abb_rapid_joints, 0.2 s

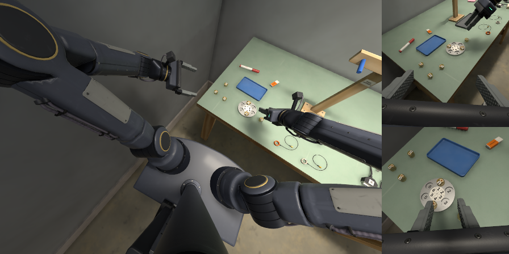R joints 37 21 34 128 77 -2 60, 463 -173 119, 57 37 -74, 48 -87 -6, 41. L joints 22 0 -4 130 57 52 40, 379 188 221, 47 -72 -51, -88 -43 -20, 110. Torso joints 539. Camera 22 25 676, 32 16 -93, 44 -90 0
T_ROB_R: MoveAbsJ [36.9,21.4,34.1,128.5,76.9,-1.9,60.5], vmax, fine, tool0;
T_ROB_R: g_MoveTo 41.4;
T_ROB_L: MoveAbsJ [22.3,-0.5,-4.1,130.0,56.7,52.3,40.0], vmax, fine, tool0;
T_ROB_L: g_MoveTo 110.0;
Set_torso [539.0];

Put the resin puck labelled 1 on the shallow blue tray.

T_ROB_R: MoveAbsJ [31.7,33.3,40.6,122.5,75.1,-20.0,68.7], vmax, fine, tool0;
T_ROB_L: MoveAbsJ [22.3,-0.4,-4.1,129.9,56.6,52.4,40.0], vmax, fine, tool0;
